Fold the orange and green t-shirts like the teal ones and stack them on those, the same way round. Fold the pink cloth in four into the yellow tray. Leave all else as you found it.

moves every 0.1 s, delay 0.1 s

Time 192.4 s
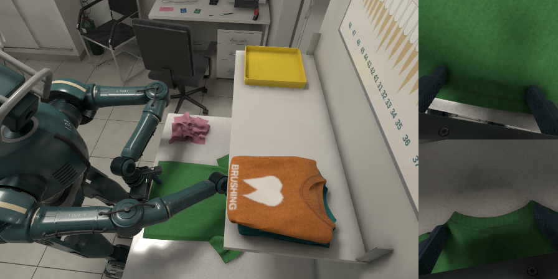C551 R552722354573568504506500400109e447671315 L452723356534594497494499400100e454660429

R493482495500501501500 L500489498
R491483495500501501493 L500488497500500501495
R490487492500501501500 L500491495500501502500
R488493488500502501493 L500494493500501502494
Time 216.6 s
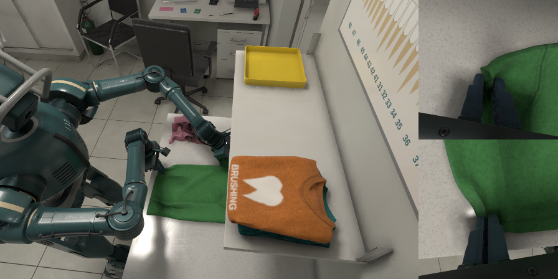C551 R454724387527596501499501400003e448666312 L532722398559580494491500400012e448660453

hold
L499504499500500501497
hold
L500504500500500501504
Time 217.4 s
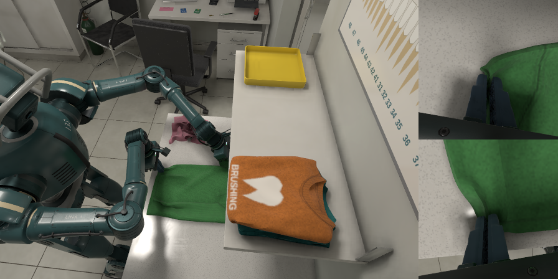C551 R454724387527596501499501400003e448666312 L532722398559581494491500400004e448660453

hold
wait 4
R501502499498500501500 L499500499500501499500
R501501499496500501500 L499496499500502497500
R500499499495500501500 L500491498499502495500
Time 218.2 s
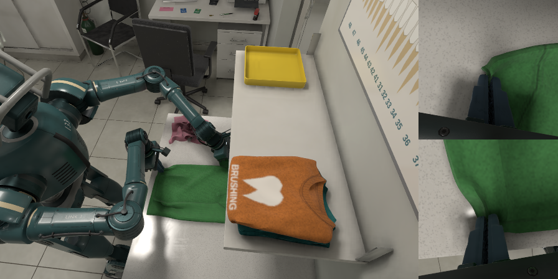C551 R454724387526597500499500400003e448666312 L532722397559580494490500400003e448660453

R500497498495500501500 L500487496499502494500
R500496498495500501500 L500485494499502493500
R500495498494500500500 L500484492499502493500
R499494498494500500500 L500483488499502493500
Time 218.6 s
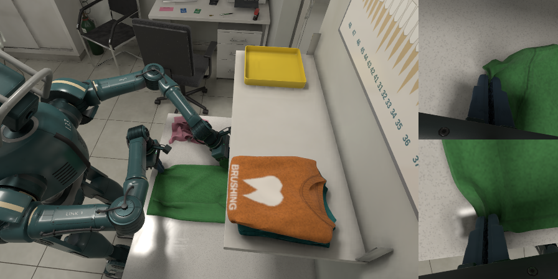C551 R454723387525597493499493400003e448664315 L532718396565575492487500401003e447658455

R500493497493500501500 L500483484499503493500
R500493495493500501500 L499483480499503493500
R499494495492500501500 L499484477498503493500
R499494494492500501500 L498485474498502494500
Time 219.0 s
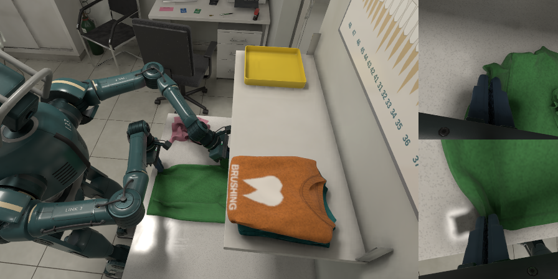C551 R454720385524596484500483401003e448662319 L531711390572568488484500401003e447657455

R500494493492501501500e499488509 L498487472499502495500
R500495492492501501500e499486509 L498489468500502496500
R499496492491500501500e498486509 L498492467500502497500
R499497493491500502500e498489509 L498496467
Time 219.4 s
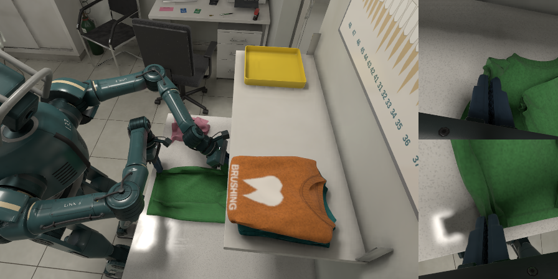C551 R454718382523593473499472404003e447657323 L531705378577562485481500402003e450656449

R499498493491500502500e497488511 L498499468499501500500
R500499493492501501500e497489510 L498502468499502500500
R499500493492501501500e497493509 L498506470500502500500
R500499493492501501500e497495510 L498506473
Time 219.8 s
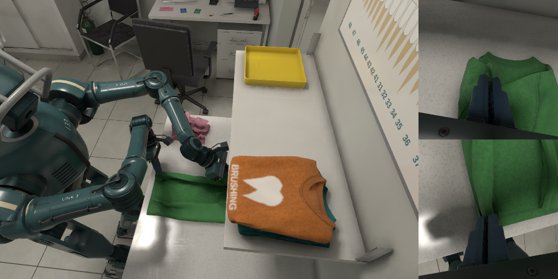C551 R453717379521590461499460408003e446653327 L530705364577562483479500402003e453657439

R499501494492500501500 L498510475500501500500
R499503495492500502500 L498512479500501501500
R500503497493500502500e497499510 L499513483
R500504497494501501500e496494512 L499514487500501501500
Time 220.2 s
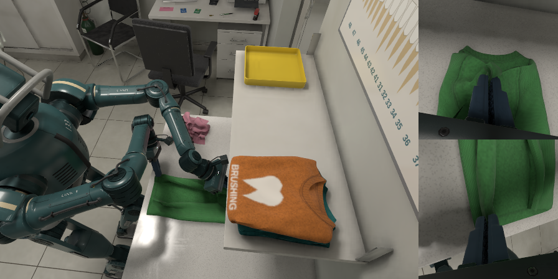C551 R453717377520585452499451413003e445652331 L529707355577562482478500403003e454659430

R500504498494501501500e496496511 L499514490
R500504498494500501500e496500512 L499514493500501501500
R500503499495500501500 L500512496
R500503499496500500500 L500512498501500501500
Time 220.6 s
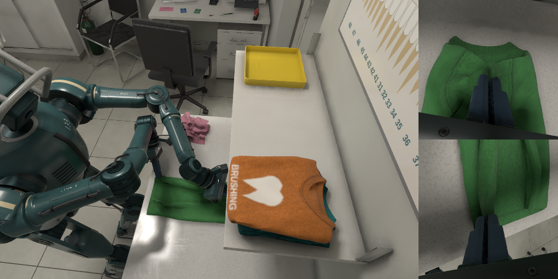C551 R453719376517581443499443418003e443651335 L529714349576563482477500403003e454662425

R500503500497501500500 L500509498501500501500e500498494
R500502500498500500500 L500506499
hold
hold
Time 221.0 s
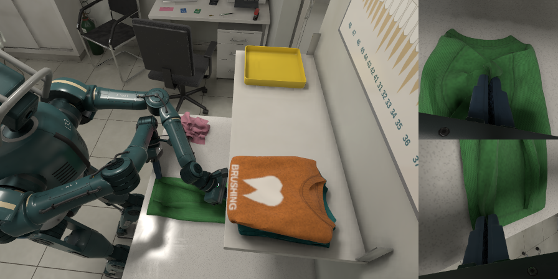C551 R453720376517578440499439421003e442651338 L529717349575564483477500403003e455663423

hold
R500500500503500500510 L500500500500500500510
R500500500506500500512 L500500501500500500520
R500499499509500499500 L500500502
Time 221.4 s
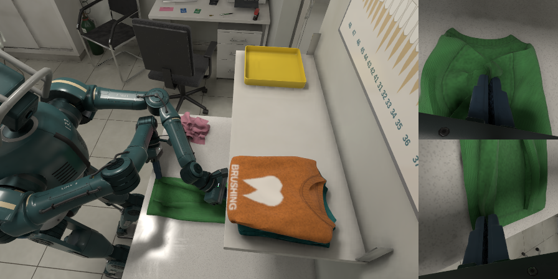C551 R453720376517578440499439421003e442651337 L529718349575564482477500403003e455663423

R500498499511500498509 L500500502500500500521
R500498499512499498500 L500500502
R500499499511499499507 L500500502500500500514
R499499500510499499500 L501500503
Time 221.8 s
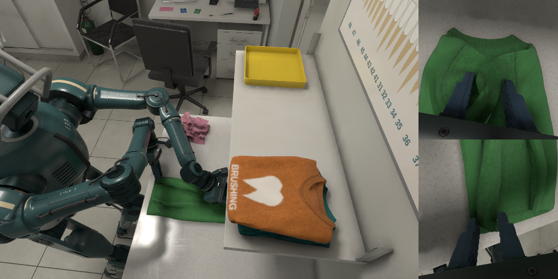C551 R453719375519586453499452412024e445649329 L529718349575564482477500403037e455663424

R500499500508500499500
hold
hold
R500500500500500500500
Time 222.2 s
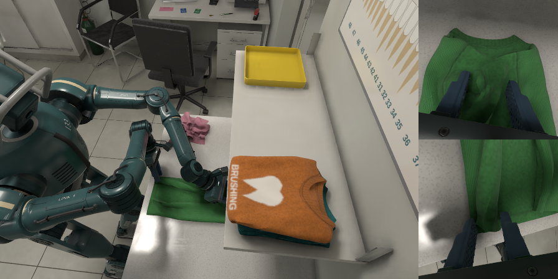C551 R453719375520591463499462407031e446648323 L529718350575564482477500403046e454663425

hold
L500500501500500500508
R500500498 L500499503498500501500
R499500497 L500498506497499502516
R499500496 L499498508497499502500
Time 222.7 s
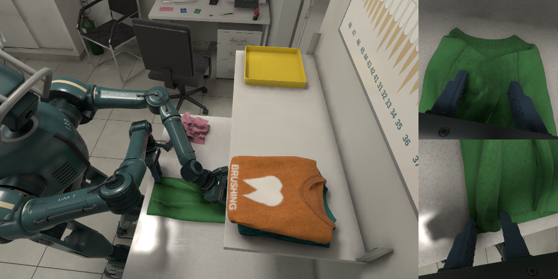C551 R453719375520591463499462407031e446648323 L529718351574564482477499403054e454663425

R500500495 L498499508497499502511
R500500494 L498499507496499502500
R500500493 L498498506496499503508
R499500493 L496498505495499503500
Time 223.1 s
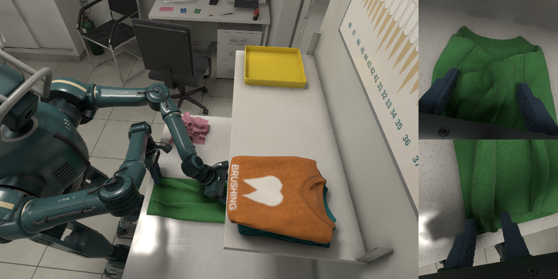C551 R453719373520591463499462407031e447647321 L528717353573565480478495403074e454662430

R499500493500500500503 L493497503494499503500
R499500492 L488498503493499504500
R500500491 L485499501493500504500
R500500492 L489500497495500503500
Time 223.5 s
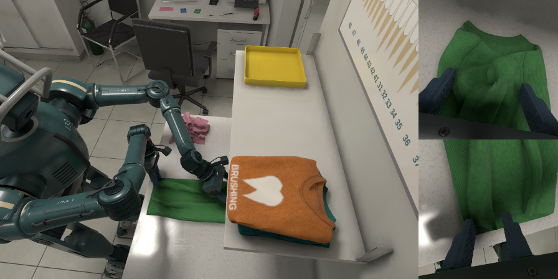C551 R453719370520591463499462407034e447647318 L525716355570567475480485403080e454662435

R499500492 L494500490497500502497
R499500491 L497501481
R499500491 L498501475
R499501492 L498501473
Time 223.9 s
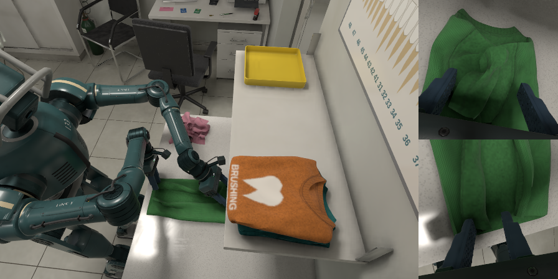C551 R453719366520591463499462407034e448646314 L522716352568568471481479404077e454663434

R500501492 L498500475500500500495
R500500492 L499500477
R499500492500500500503 L500500479
R499500493 L500500480
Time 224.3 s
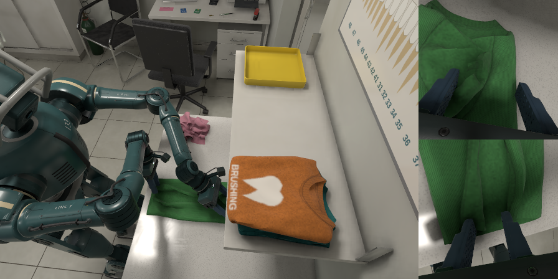C551 R453719363520591463499462407034e448646311 L522716341568568472481479404072e454664424

R499500493 L500500481500500500496
R500500494 L500500482
R500500494 L500500483
R499500495 L500500484
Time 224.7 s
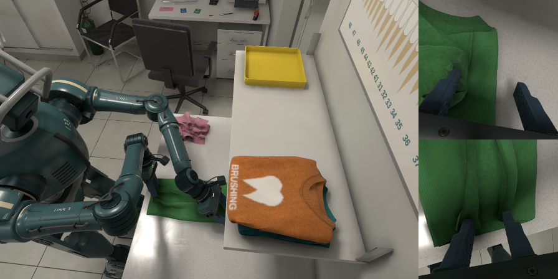C551 R452719360520591463499463407037e448646308 L522716333567568472481479404068e454664416

R499500496 L500500486
R500500498 L500500491
L500500497500500500497
L500500500500501500497
